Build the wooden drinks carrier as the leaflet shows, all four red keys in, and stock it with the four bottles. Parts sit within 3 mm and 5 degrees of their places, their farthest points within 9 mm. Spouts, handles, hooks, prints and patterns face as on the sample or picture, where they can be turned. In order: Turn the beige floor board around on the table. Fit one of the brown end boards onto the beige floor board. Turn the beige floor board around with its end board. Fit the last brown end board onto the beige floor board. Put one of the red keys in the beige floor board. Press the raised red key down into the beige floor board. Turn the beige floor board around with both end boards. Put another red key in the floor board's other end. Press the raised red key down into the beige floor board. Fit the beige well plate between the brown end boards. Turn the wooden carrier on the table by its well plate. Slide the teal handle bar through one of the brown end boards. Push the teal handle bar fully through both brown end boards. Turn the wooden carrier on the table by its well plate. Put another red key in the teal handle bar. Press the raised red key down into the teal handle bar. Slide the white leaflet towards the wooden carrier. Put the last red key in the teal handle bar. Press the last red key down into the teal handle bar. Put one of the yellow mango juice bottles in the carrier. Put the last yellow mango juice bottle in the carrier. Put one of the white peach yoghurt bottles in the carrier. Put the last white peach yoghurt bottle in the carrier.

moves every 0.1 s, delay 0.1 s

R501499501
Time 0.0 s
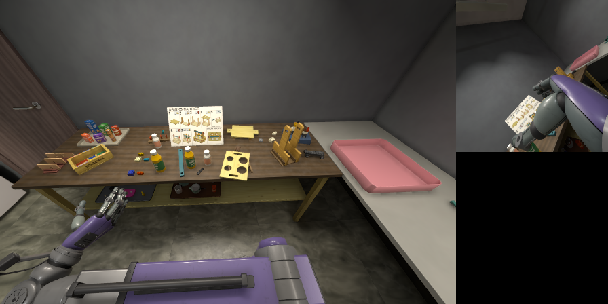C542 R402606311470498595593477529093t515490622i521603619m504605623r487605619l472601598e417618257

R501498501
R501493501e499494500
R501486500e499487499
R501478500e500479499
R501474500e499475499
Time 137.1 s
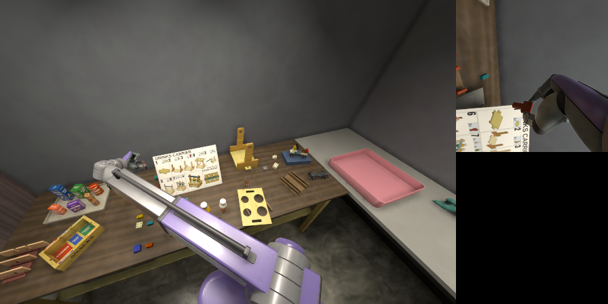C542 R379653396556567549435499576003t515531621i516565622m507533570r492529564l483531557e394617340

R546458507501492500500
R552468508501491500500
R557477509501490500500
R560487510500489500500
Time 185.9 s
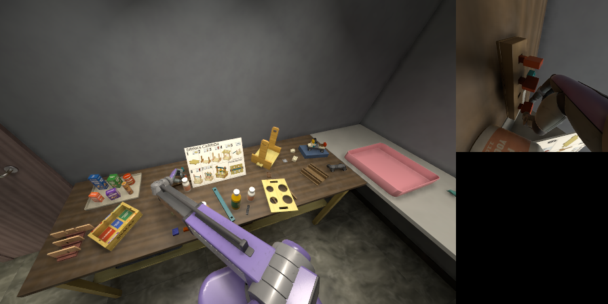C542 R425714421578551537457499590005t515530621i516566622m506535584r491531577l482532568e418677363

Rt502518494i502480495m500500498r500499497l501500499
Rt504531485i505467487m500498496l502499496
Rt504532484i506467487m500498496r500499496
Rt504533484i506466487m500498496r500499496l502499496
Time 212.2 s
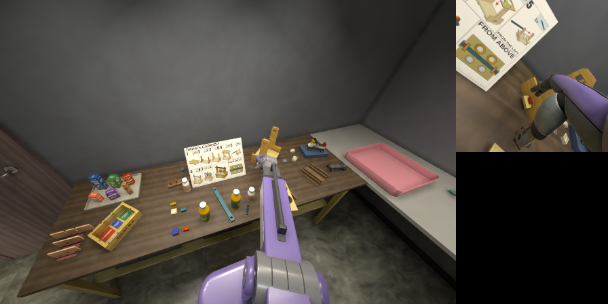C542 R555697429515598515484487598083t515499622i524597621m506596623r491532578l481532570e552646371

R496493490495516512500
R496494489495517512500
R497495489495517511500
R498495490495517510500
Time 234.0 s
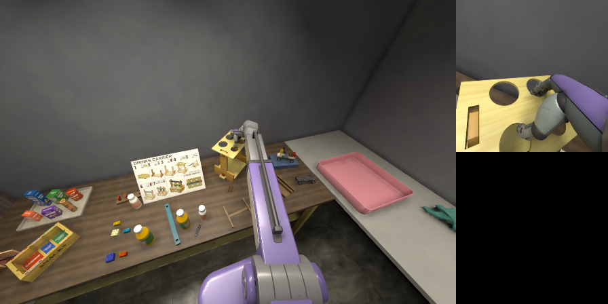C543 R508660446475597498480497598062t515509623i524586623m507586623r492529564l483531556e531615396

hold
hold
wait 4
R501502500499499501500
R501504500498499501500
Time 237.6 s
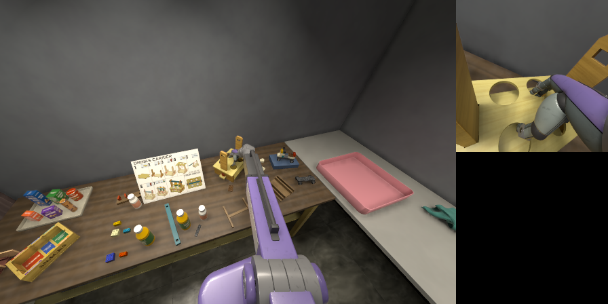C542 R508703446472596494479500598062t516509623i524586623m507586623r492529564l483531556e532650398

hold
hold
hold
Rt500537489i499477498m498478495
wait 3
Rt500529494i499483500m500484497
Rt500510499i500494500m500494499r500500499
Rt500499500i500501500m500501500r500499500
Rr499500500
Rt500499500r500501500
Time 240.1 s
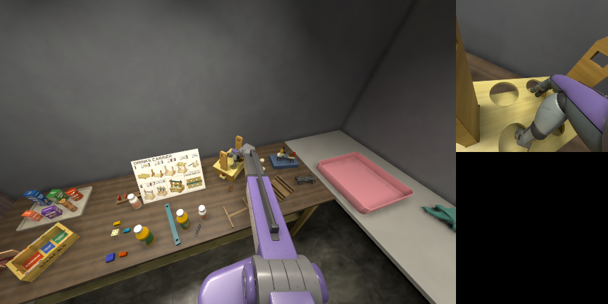C543 R508700446472596494479500598080t515500622i523595622m506595623r492531577l482531569e532649398

R509469493l500501502
R511472492
R509478493
R505487496
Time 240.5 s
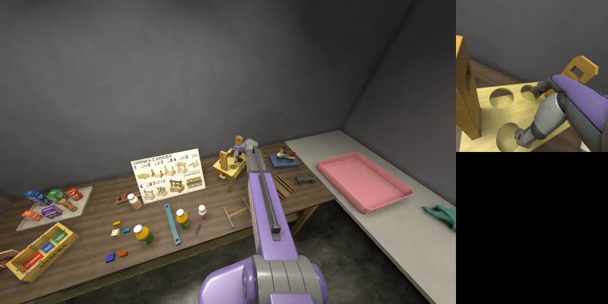C542 R511690444472596494479500598081t515500622i523595622m506595623r492531578l482532570e534640396

R502495498
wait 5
Rm500499500
Rt500498500i498502499m499487499
Rt500494500i495505498m499465490
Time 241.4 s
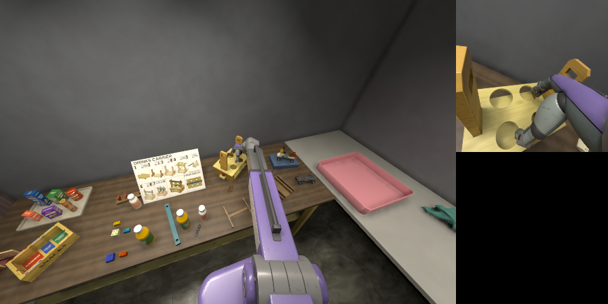C542 R512688443472596494479500598080t515500622i523595622m506595623r492531578l482532570e535638395

Rt500492500i493507497m499452477
Rt500492500i494506497m501457468
Ri498504498
Ri499502499m501492490
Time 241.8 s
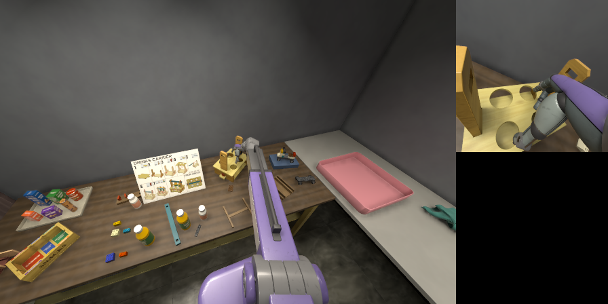C542 R512688443472596494479500598067t515492622i517602619m505547603r492531578l482532570e535638395

Rm501497493
hold
R502499499500502501500t500504500i499497501m500498496
R505498497500506503500t500508500i499494502
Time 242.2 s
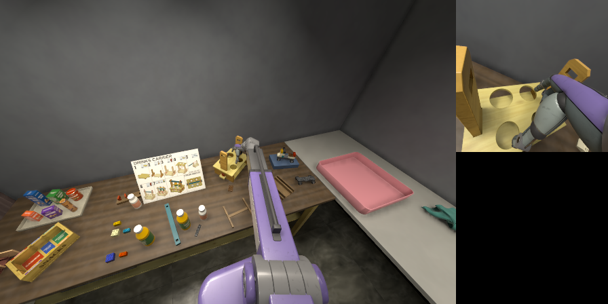C542 R512688443472596494479500598066t515490622i516604618m506537588r492531578l482532570e535638395

R508498495501510505500t500511500i499491503
R510498494501513506500t500511500i500492502
R511499493501515507500t500511500i500492502
R511500492502517508500t500511500i500491502
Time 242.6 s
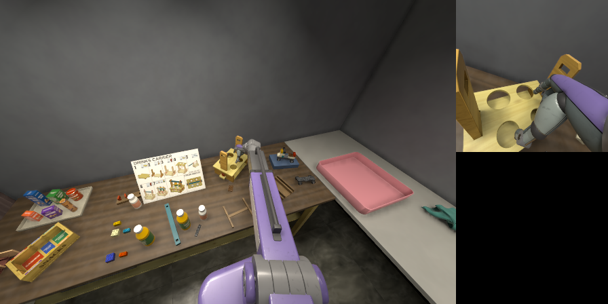C542 R514687442466594498490498600050t515501622i515595621m506536587r492531578l482532570e537638391

R511501492502517508500t500503500i500492501
R511501491502518508500i500497500
R511503492502517508500t500499500i500496500
R510504491502517508500t500501500
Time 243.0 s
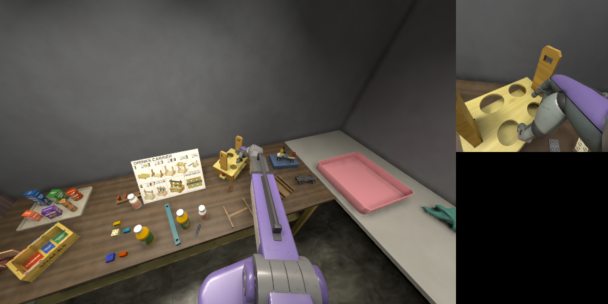C542 R518687440457590509514496599038t515508622i515586622m506536587r492531578l482532570e538641382

R509505492501517508500t500502500
R508506492501517508500t500502500
R508508493502517507500t500503500
R507508494502516507500t500502500
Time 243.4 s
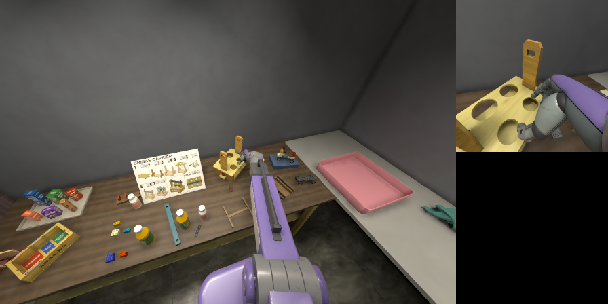C542 R522689437451584522537497593036t515509622i515584622m506536587r492531578l482532570e538645375

R505507495501514506500
R503505496501511505500
R502503498501507503500
hold
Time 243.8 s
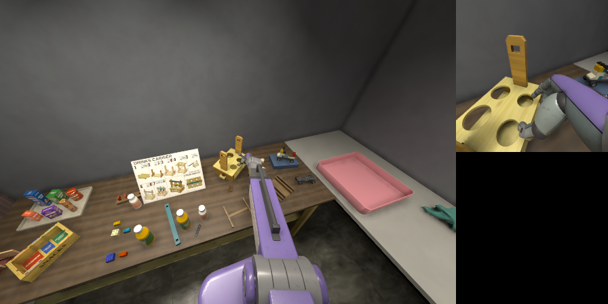C542 R524692436449580533554499584034t515511622i515584622m506536587r492531578l482532570e536649370

R501500499
hold
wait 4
R496507503
R491514506
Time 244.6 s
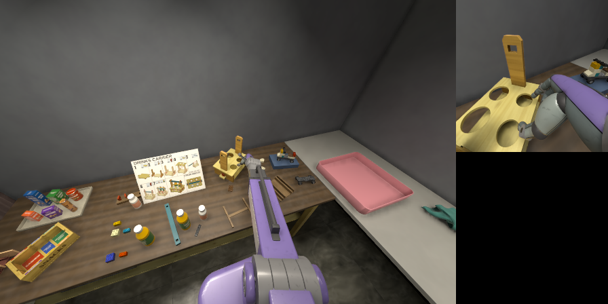C542 R524693435449579535556500583034t515511622i515584622m506536587r492531578l482532570e535649369

R488519508
R488519508
R489516506
R492512504
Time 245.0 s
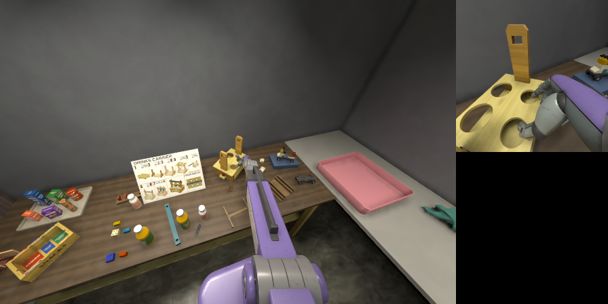C542 R520699438449579535556500583034t515511622i515584622m506536587r492531578l482532570e532655372

R496506502
hold
hold
Ri500493501
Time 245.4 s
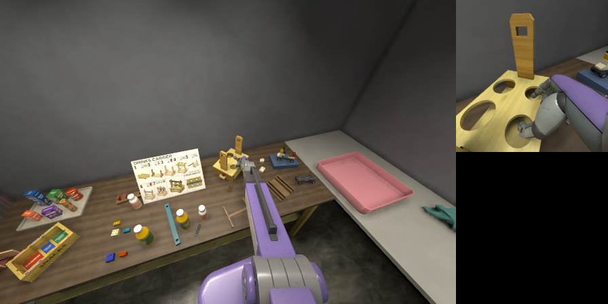C542 R518703440449579535556500583034t515511622i515584622m506536587r492531578l482532570e530658373

Rt500503500i500490501
Ri500492500
Rt500504500i499500500
Ri500502500
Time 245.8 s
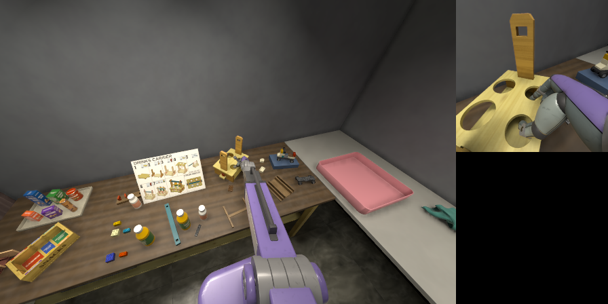C542 R518703439449579535556500583027t515514622i515575623m506536587r492531578l482532570e530658373

Rt500503500i500499500
Rt500503500i500494500
Rt500504500i500490500
Ri500489499
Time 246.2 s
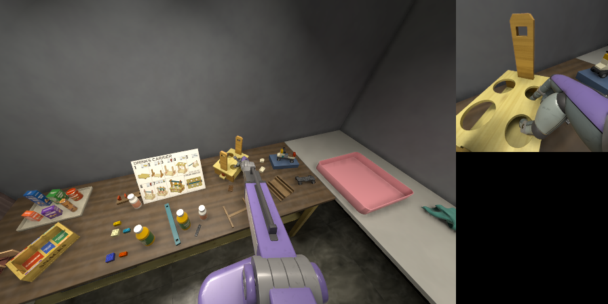C542 R518703439449579535556500583022t515517622i515573623m506536587r492531578l482532570e530658373

Rt500503500i500495500
Rt500504500
Rt501505499i501493499
Rt501518495i503479495m500499496r500499496l501500498
Rt503529489i506467489m500498496l502499496
Rt503533487i506464487m500498496r500499496
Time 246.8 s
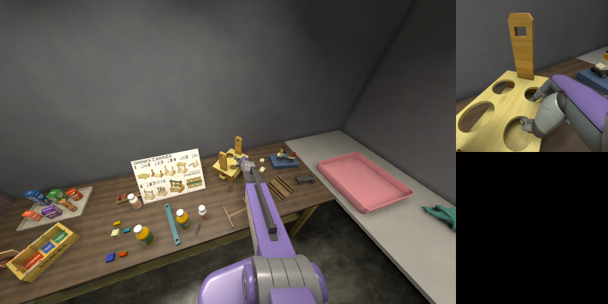C542 R518703440449579535556500583015t515521622i515567623m506536585r492531577l482532569e530658373

Rt504533487m500498496r500499496l502499496
Rm500498496r500499496l501499496
Ri506464486m501499496r500499496l501499496
Rt503532487m501499496r500499496l501500496
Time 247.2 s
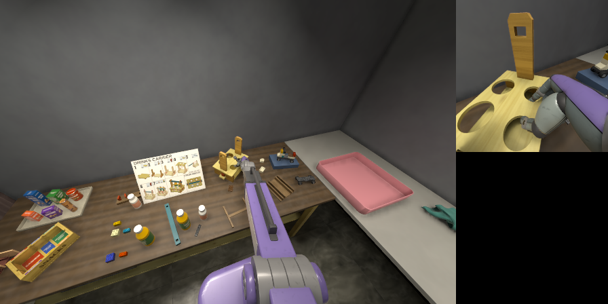C542 R518703439449579535556500583013t516522622i516567623m506533580r492530572l483530564e530658373

Rm500499496r500499496l501500497
Rm500499496r500499496l501500497
Rm500499496r500499496
R500499500m500499496r500499496l500500498
R501499503500496500500
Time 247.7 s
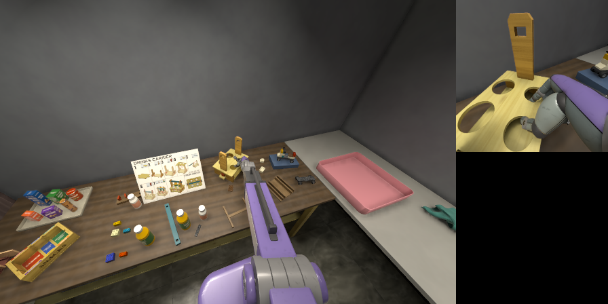C542 R518703440449579535556500583012t515522622i515566623m507532574r492528567l484530559e530658373

R501499506500491500500m500500497r500500497l500501499
R502500509500486500500
R501499512500483500500
R501499513500482500500
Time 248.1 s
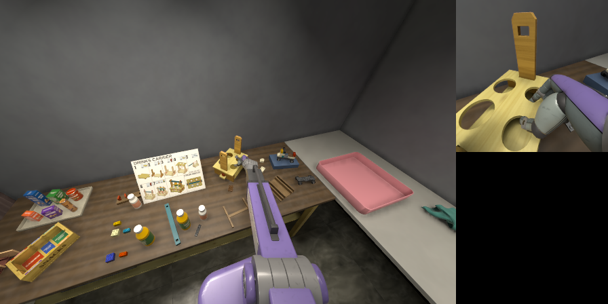C542 R518703442445579528545500589013t517521622i515566623m507532571r492528565l483531557e534658377

R501499513500482500500t501534487m500501499r499501498
R500499514500481500500
R500499516500481501500
R500499518500481501500
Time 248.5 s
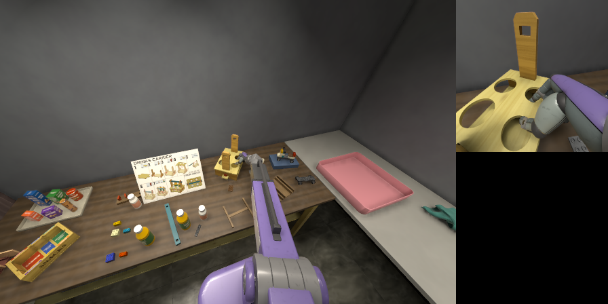C542 R517703447440579514522500597013t517521622i515566623m507533570r492529564l483531557e541658387

R500499518500482500500
R499498518500482500500
R497498518500481500500
R497499519500481500500
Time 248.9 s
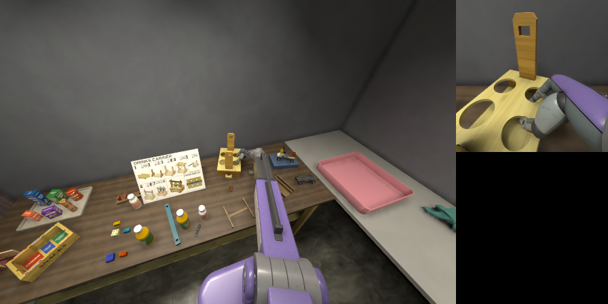C542 R517703454439579499498500600013t516521622i515566623m507533570r492529564l483531557e548659400

R497499519500482500500
R497499518500482500500
R496499517500483500500
R497499515500485501500
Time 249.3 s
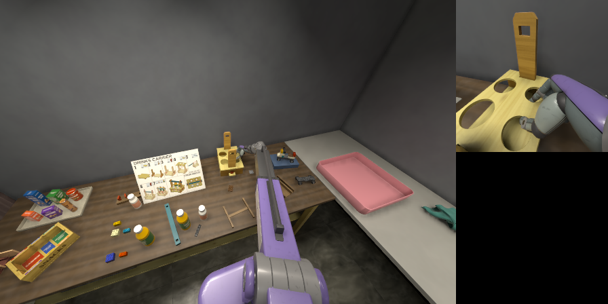C543 R516703461441579484473500596013t516521622i515566623m507533570r492529564l483531557e552660416

R497499511500489501500
R499499505500494500500
hold
R500498499500499500500
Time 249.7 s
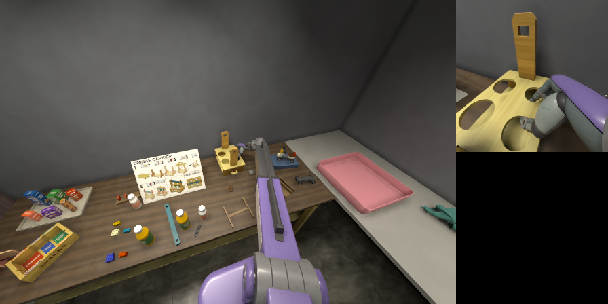C543 R515703464443579476461500592013t516521622i515566623m507533570r492529564l483531557e554660427

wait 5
Rt500526491i505473491r500500499
Rt500509498i502491498
Rt500499500i500501500r499500500l499500500
Rr499500500l499500500
R500499499r500500499l501500500
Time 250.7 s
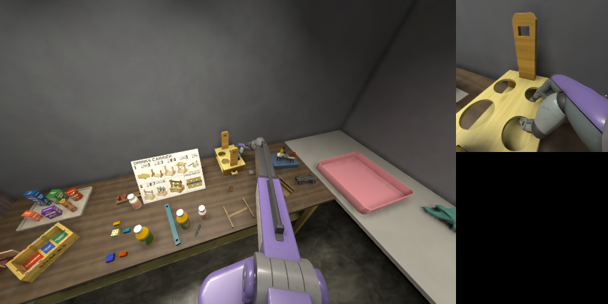C542 R515700467443579476460500592016t516519622i515567623m507533570r492528564l482531556e554657430

Rt500500499i500501500r501500500l501500500
Rt500498499i500502500
Rt500495500i500508500m500500504r500500503l500500502
Rt499496500i500509500m500501506r500499505l500500508
Rt499500500i500507500m499502511r499501508l500501510
R501498500t499500500i500505500m500501506l500500505
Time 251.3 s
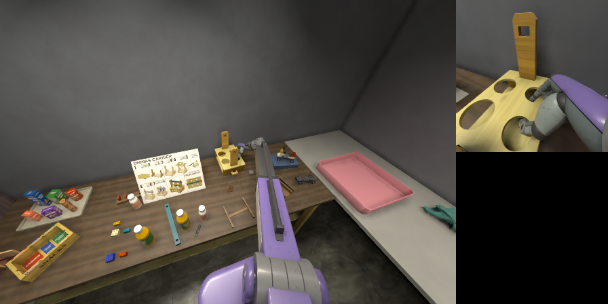C543 R515703464443579476461500592024t516515622i515574623m507533574r492528567l482531559e554660427

R505493501i500503500m500501503r499501504l500500505
R509486503m500501506r500501503l500501506
R513481504r500501503
R514479505r500501502l500501502
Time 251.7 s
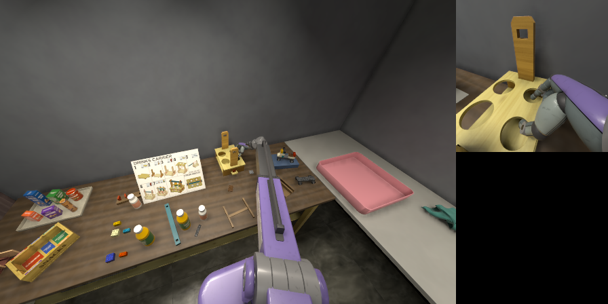C543 R516701465443579476461500592027t515515622i515579623m507534581r491529575l482531567e555658428

R513481505m500501503r500501502l500501502
R511485504m500501502
R506490502
hold
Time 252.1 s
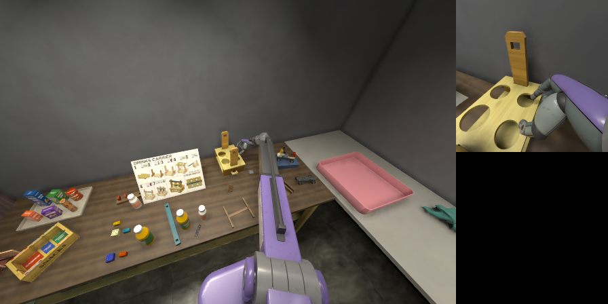C543 R521694467443579476461500592028t515515622i515580623m507536586r492531578l482532570e559652430

R500498499
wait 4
Rt500499500i500502500
Rt500494501i502508500m499506511
Rt500485501i504516498m498520526
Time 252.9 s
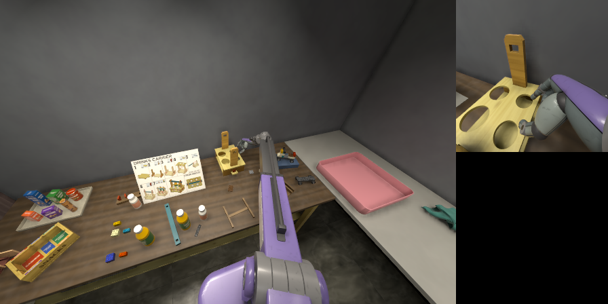C543 R522693467443579476461500592028t515515622i515580623m507536587r492531578l482532570e560651430

Rt500479501i505520497m499548534
Rt500481499i506516496m501556524
Ri505509498m502547511
Rm501527501
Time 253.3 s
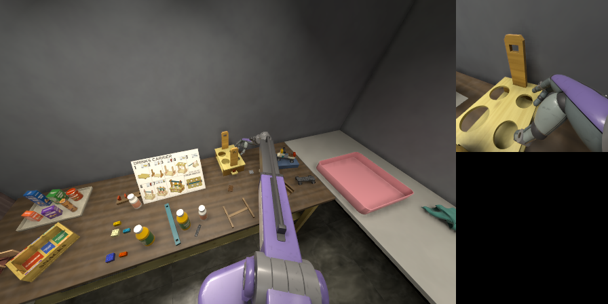C543 R522693467443579476461500592079t515495623i521600620m505578622r492531578l482532570e560651430

hold
hold
R495487497500498499500t500504500i500497501m500496500
R489474495501496499500t500508500i500494502m500492500
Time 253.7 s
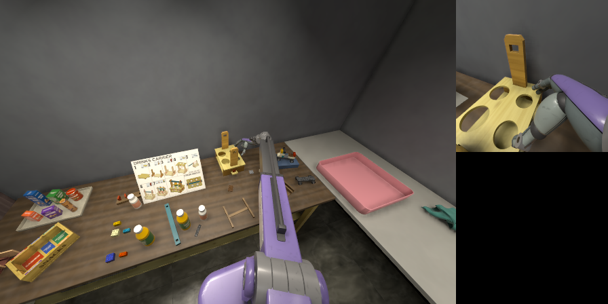C543 R522693467443579476461500592093t515490622i524603619m506604623r492531578l482532570e560651430

R481459492502494498500t500511500i500491503m500489500
R477452490502492498500t500511500i500490503m500489500
R473447487502490497500t500511500i500489502m500489500
R471447486502490498500t500511500i500489501m500489500
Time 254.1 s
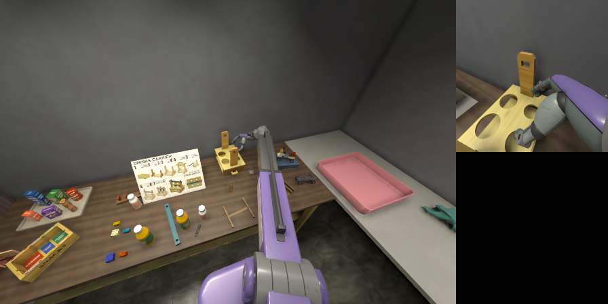C543 R515680465447581473454499589078t515501622i524594622m506593623r492531578l482532570e554639430

R469448484503489498500t500510500i500489501m500489500
R467451483503489498500t500507500i500489500m500489500
R464454480503487497500t500505500i500496500m500495500
R461457477503487497500t500505500i500499500m500496500
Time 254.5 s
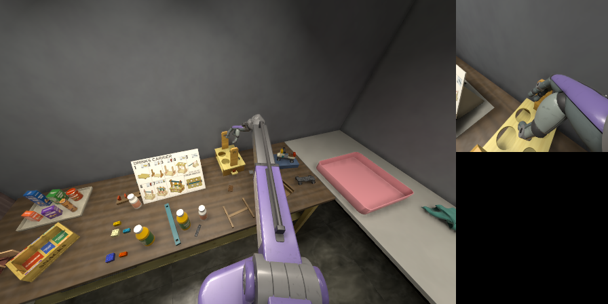C543 R504660459455584469442498581052t515513622i524581623m506580623r492531578l482532570e544621428

R459461474504486497500t500505500i500498500
R457465471504485498500t500502500i500494500m500495499r500500499l501500500
R455472468504484498500t500497500i500502500m500500499
R455479466504484498500t500499500i500501500m500501500l500500501
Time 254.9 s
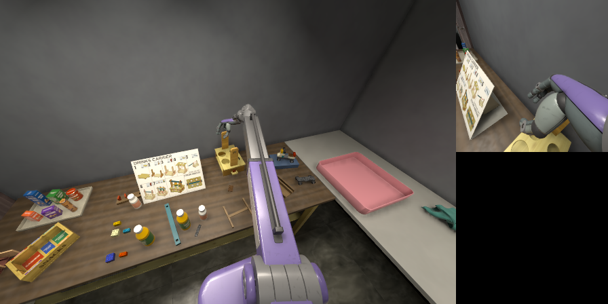C543 R488645450465587466427497569043t515518622i524577623m506575623r492531578l482532570e529606425

R454486463504484498500t500502500i500500499l500500501
R454494461504484498500i500498500
R455501460504483498500
R455507458504483498500
